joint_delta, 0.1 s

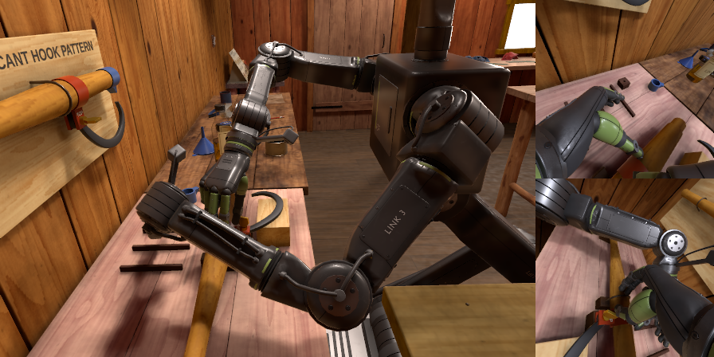R joints 101 4 -105 94 -104 34 -146, 429 187 858, 6 13 -99, 37 92 14, 27, tips 16 27 124, 24 69 125, 6 69 126, -10 41 66, -21 39 59. L joints 43 32 -26 84 82 -76 24, 536 126 827, -34 -67 -66, -93 32 16, 96, tips 15 10 124, 21 -106 124, 4 -106 125, -13 -107 122, -28 -104 102. Torso joints 295. Base. Camera 294 761 1232, 9 -90 -43, -100 -7 -5

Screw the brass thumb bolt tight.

R499505499503500499497503t498497500i500501500m500500500r500500499l500500500 L498502502496506496484500t487512493 B500500500
